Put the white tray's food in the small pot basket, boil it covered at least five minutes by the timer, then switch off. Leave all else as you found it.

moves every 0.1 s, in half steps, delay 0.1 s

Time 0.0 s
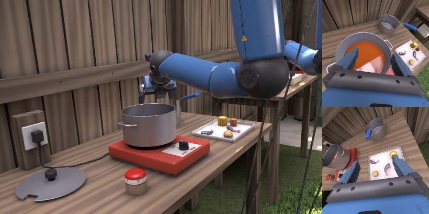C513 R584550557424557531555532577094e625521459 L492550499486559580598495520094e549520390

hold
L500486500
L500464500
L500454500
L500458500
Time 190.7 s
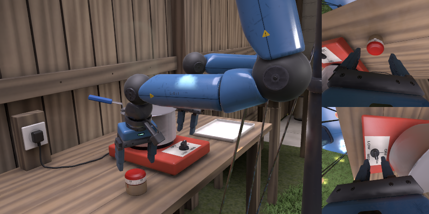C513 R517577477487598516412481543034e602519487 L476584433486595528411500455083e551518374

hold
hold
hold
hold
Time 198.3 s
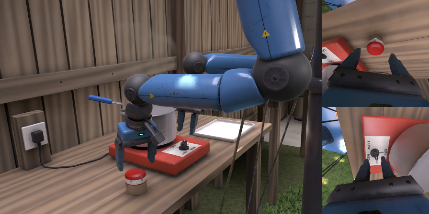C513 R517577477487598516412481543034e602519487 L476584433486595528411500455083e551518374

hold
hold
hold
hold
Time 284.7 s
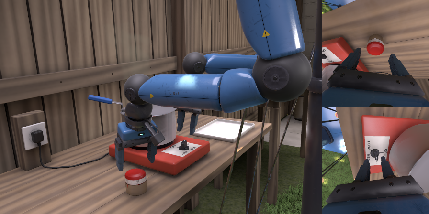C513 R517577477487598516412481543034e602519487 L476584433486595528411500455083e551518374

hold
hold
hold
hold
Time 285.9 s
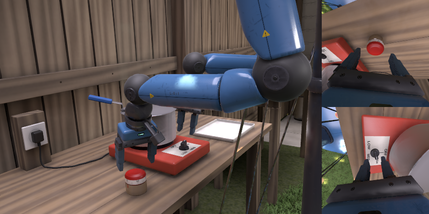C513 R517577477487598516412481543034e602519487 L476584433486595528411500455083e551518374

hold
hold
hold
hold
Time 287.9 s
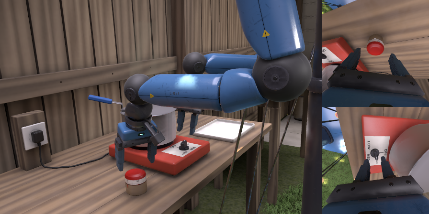C513 R517577477487598516412481543034e602519487 L476584433486595528411500455083e551518374

hold
hold
hold
hold
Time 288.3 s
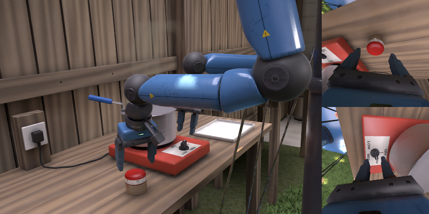C513 R517577477487598516412481543034e602519487 L476584433486595528411500455083e551518374

hold
hold
hold
hold
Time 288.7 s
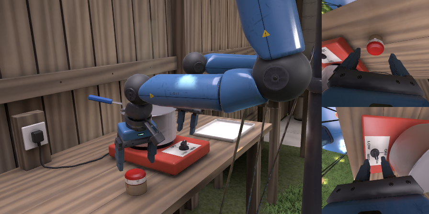C513 R517577477487598516412481543034e602519487 L476584433486595528411500455083e551518374

hold
hold
hold
hold
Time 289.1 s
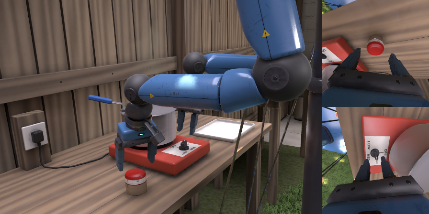C513 R517577477487598516412481543034e602519487 L476584433486595528411500455083e551518374

hold
hold
hold
hold
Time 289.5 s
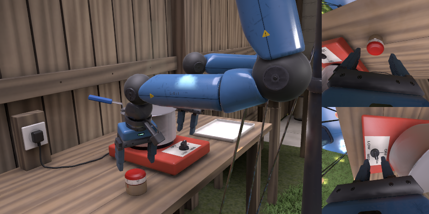C513 R517577477487598516412481543034e602519487 L476584433486595528411500455083e551518374

hold
hold
hold
hold
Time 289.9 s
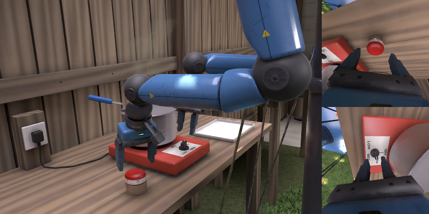C513 R517577477487598516412481543034e602519487 L476584433486595528411500455083e551518374

hold
hold
hold
hold
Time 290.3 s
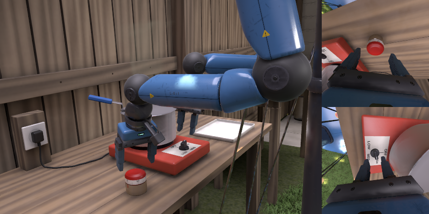C513 R517577477487598516412481543034e602519487 L476584433486595528411500455083e551518374

hold
hold
hold
hold
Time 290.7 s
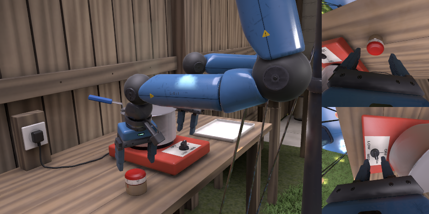C513 R517577477487598516412481543034e602519487 L476584433486595528411500455083e551518374

hold
hold
hold
hold
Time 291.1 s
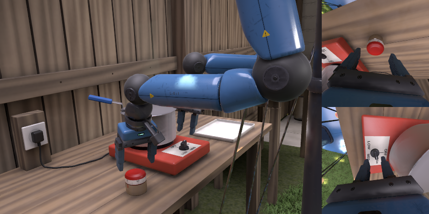C513 R517577477487598516412481543034e602519487 L476584433486595528411500455083e551518374

hold
hold
hold
hold
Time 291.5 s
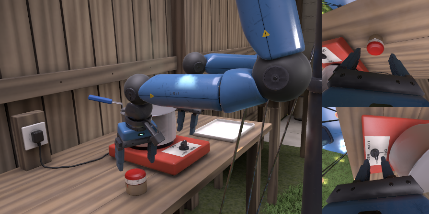C513 R517577477487598516412481543034e602519487 L476584433486595528411500455083e551518374

hold
hold
hold
hold
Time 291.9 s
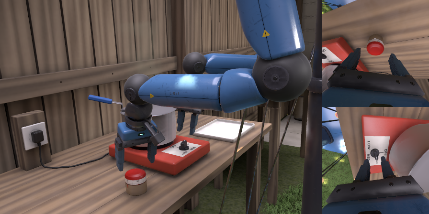C513 R517577477487598516412481543034e602519487 L476584433486595528411500455083e551518374

hold
hold
hold
hold
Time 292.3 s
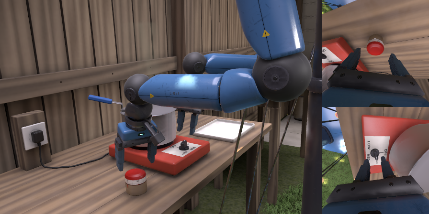C513 R517577477487598516412481543034e602519487 L476584433486595528411500455083e551518374

hold
R495518503
R493536505
R493542505
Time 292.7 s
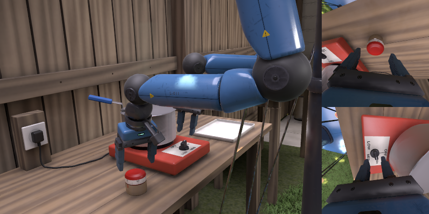C513 R516579478487598516412481543034e602519487 L476584433486595528411500455083e551518374

R495540507
R495536507
R495528503
R498516502
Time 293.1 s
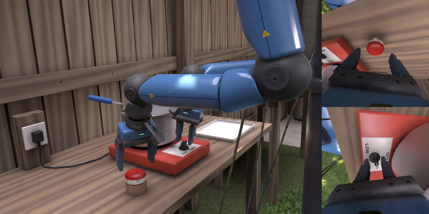C513 R515588479487598516412481543034e600520486 L476584433486595528411500455083e551518374

hold
hold
R500498500500498500466
hold
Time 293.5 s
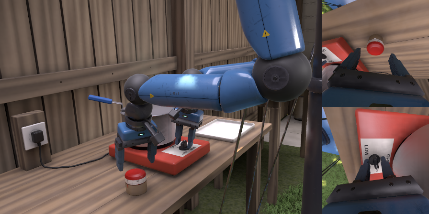C513 R514590479487598516411481542034e600520486 L476584433486595528411500455083e551518374

hold
hold
hold
hold
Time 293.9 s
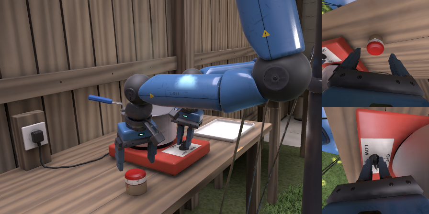C513 R514589479486598516411481542015e600520486 L476584433486595528411500455083e551518374

hold
hold
R502500500504494501500
R502500500506486499500
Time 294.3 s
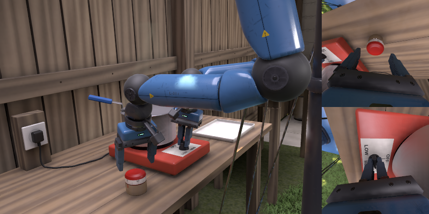C513 R514589480487598516411482542014e599520486 L476584433486595528411500455083e551518374

R502500500513480496500
R502500500517474494500
R502502500515470496500
R502502500512470498500
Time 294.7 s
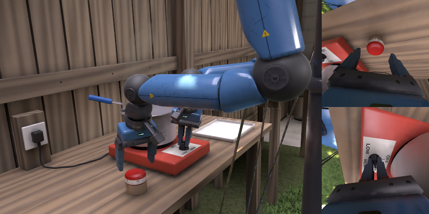C513 R514589480488597520405483527014e598520486 L476584433486595528411500455083e551518374

R502502500512468498500
R502504500512468498500
R502504500510470497500
R502504500508470497500
